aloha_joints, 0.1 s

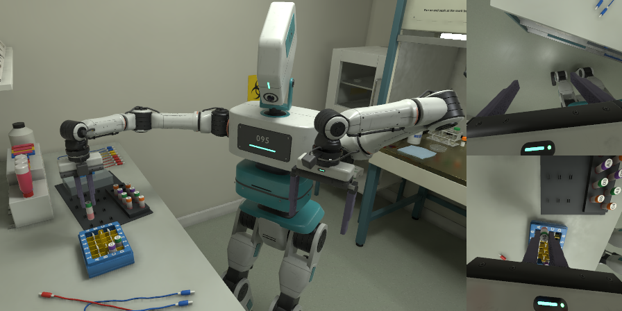R joints 93 56 -82 67 -92 100 -54, 533 -450 163, -1 0 -100, -91 42 1, 20. L joints -15 129 35 119 -50 85 -136, 342 278 280, 0 0 -100, 0 -100 0, 128. Torso joints 337. Base. Camera 1074 496 781, -76 -50 -41, -56 83 2
[-0.254, 2.245, 0.615, 2.082, -0.874, 1.477, -2.367, 1.00, 1.615, 0.975, -1.435, 1.164, -1.613, 1.746, -0.949, 0.16, 0.337, 0.000, 0.000, 0.000]

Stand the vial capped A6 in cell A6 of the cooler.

[-0.253, 2.244, 0.616, 2.082, -0.873, 1.477, -2.366, 1.00, 1.604, 0.893, -1.437, 1.072, -1.626, 1.720, -0.955, 0.00, 0.337, 0.000, 0.000, 0.000]
